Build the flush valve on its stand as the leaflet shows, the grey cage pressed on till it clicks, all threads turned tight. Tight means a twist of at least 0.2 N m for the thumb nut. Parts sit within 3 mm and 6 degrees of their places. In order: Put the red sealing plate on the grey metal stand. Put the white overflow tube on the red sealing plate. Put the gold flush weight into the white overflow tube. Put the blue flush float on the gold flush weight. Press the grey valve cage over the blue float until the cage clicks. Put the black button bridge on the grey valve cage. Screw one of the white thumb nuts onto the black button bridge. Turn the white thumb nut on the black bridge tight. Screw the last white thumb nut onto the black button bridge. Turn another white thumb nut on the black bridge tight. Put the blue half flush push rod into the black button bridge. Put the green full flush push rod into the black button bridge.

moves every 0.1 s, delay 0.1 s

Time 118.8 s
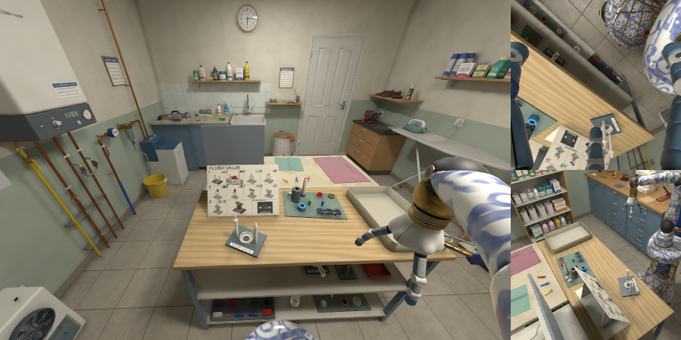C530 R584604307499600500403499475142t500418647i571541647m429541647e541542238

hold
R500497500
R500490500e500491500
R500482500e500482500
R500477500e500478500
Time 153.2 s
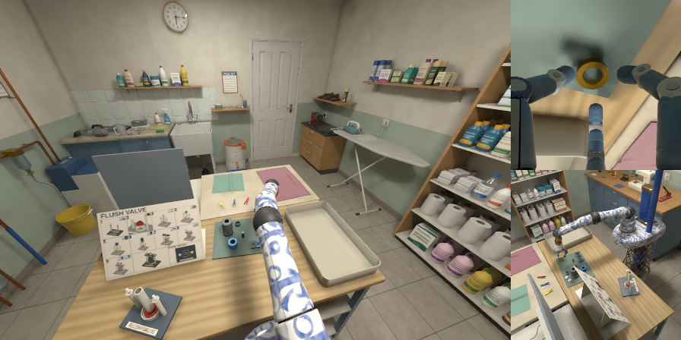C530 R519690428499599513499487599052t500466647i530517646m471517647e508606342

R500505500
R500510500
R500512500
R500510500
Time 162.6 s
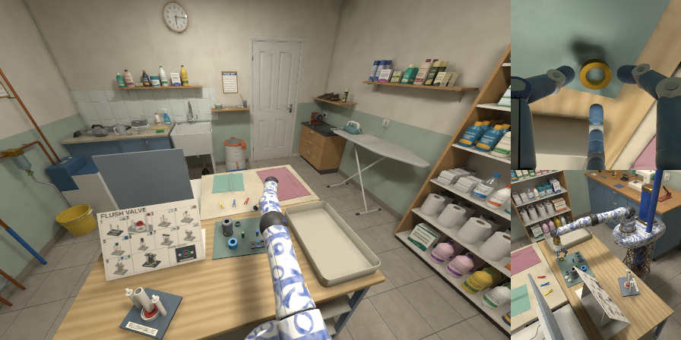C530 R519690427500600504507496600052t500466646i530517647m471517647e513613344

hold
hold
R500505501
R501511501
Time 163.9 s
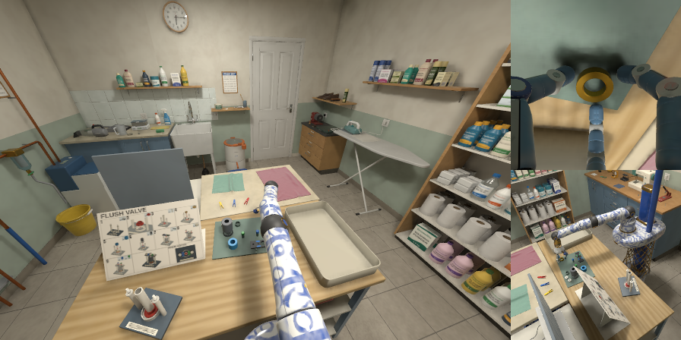C530 R519696427500600505507495600052t500466646i529517647m471517647e514617344

Rt500504500i496498500m503498500
Rt500503501i497498501m502498501
R500500500t500504500i496498500m503498500
Rt500504500i496497500m504498500
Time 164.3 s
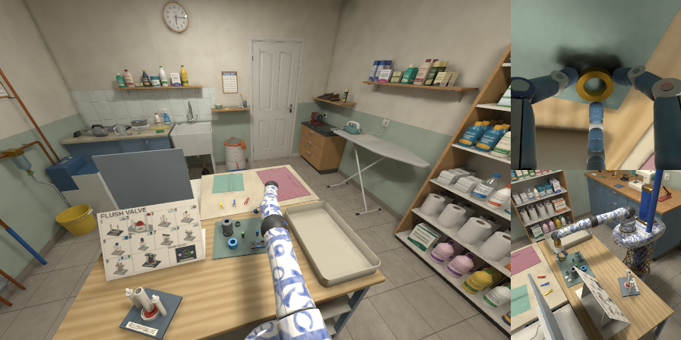C530 R519696427500600505507495600043t500470646i525514647m475515646e514618344

Rt500500501i499499500m504498500
Rt500500501m500499500
Rt500506498i491495496m507496497
Rt500513495i484491492m514492493
hold
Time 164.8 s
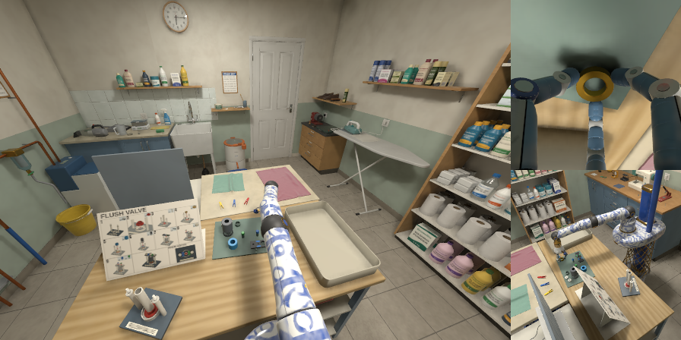C530 R519696427500600505507495600039t500472647i523513647m477513647e515618345

Ri486492494
Rt500511496
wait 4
R500496500
R500490499
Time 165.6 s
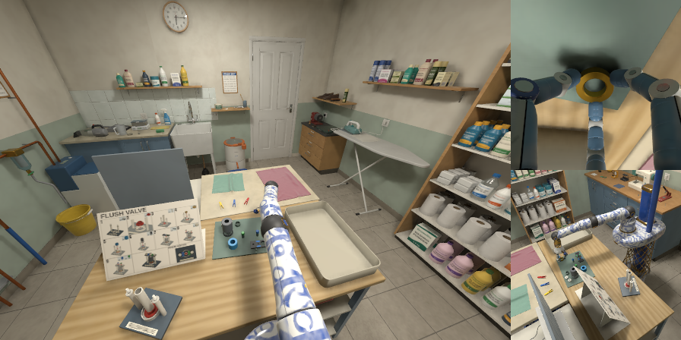C530 R519696427500600505507495600037t500473646i522513646m477513646e514618344

R497478496
R494467493500501500500e482471492
R490466488t500512495i485491494m514492494
R487473486t500514495i483490493m516491493
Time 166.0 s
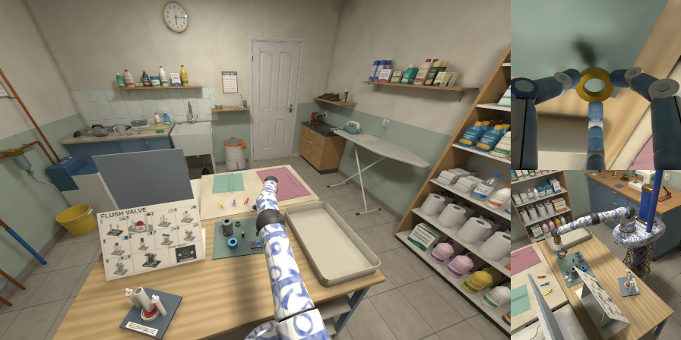C530 R517686425500600506508494599037t500473646i522513646m477513646e510610343

R491485490t500515494i481489491m518490491
Rt500516494i480488490m519489491
hold
hold
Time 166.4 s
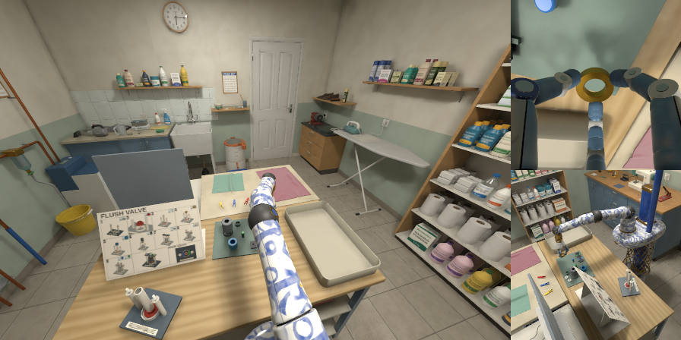C530 R514681422500600505508495599036t500473646i522513646m477513646e504601340

B500501500
B500507500
B500518500
B500531500
